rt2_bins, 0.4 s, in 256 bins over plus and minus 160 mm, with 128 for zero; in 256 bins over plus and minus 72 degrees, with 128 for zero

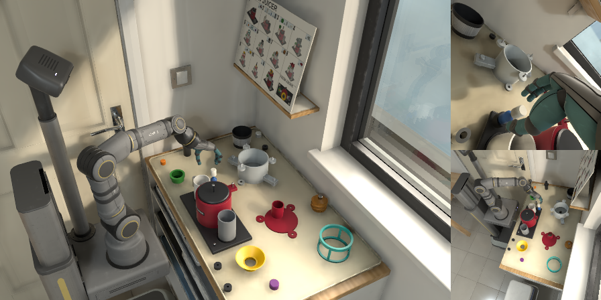R 422 103 145, 3 1 -100, 95 -31 3, 48, tips 13 9 105, 18 69 106, 3 69 105. Base. Camera -72 -1032 1177, 35 70 -62, 89 -45 0

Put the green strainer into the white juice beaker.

0 94 173 94 128 130 135 71 128 129 128 128 128 128 128 128 128 128 128 128
